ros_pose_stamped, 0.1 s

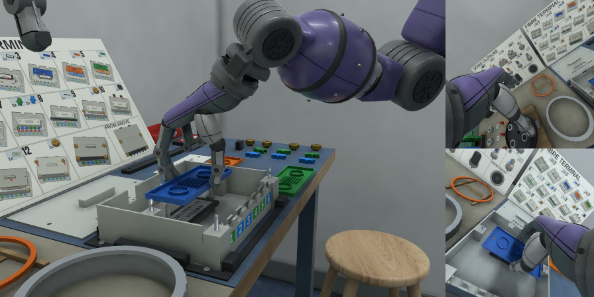R 421 61 68, 0 0 -100, 100 1 0, 54, tips 14 11 124, 23 79 125, 6 79 126, -10 43 56. L 411 353 255, 0 0 -100, -100 0 0, 96, tips 15 12 123, 21 -106 124, 4 -106 125, -13 -107 122. Base. Camera 153 520 245, 41 -87 -25, -90 -43 -1
right_pose: {position: {x: 0.4211, y: 0.0607, z: 0.0677}, orientation: {x: -0.705, y: -0.709, z: 0.002, w: 0.001}}
right_gripper: {position: 0.0537}
right_thumb: {thumb_x: 0.0140, thumb_y: 0.0106, thumb_z: 0.1243}
right_index: {index_x: 0.0233, index_y: 0.0794, index_z: 0.1254}
right_middle: {middle_x: 0.0062, middle_y: 0.0793, middle_z: 0.1255}
right_ring: {ring_x: -0.0102, ring_y: 0.0430, ring_z: 0.0560}
left_pose: {position: {x: 0.4115, y: 0.3529, z: 0.2550}, orientation: {x: -0.707, y: 0.707, z: 0.000, w: 0.000}}
left_gripper: {position: 0.0960}
left_thumb: {thumb_x: 0.0150, thumb_y: 0.0120, thumb_z: 0.1231}
left_index: {index_x: 0.0211, index_y: -0.1057, index_z: 0.1242}
left_middle: {middle_x: 0.0039, middle_y: -0.1062, middle_z: 0.1253}
left_ring: {ring_x: -0.0126, ring_y: -0.1069, ring_z: 0.1215}
base: {forward: 0.0000, left: 0.0000, turn_left: 0.000}

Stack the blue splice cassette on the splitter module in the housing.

right_pose: {position: {x: 0.4224, y: 0.0612, z: 0.0666}, orientation: {x: -0.705, y: -0.709, z: 0.002, w: 0.001}}
right_gripper: {position: 0.0391}
right_thumb: {thumb_x: 0.0141, thumb_y: 0.0208, thumb_z: 0.1235}
right_index: {index_x: 0.0233, index_y: 0.0757, index_z: 0.1249}
right_middle: {middle_x: 0.0062, middle_y: 0.0739, middle_z: 0.1249}
right_ring: {ring_x: -0.0102, ring_y: 0.0431, ring_z: 0.0560}
base: {forward: -0.0002, left: 0.0001, turn_left: 0.000}
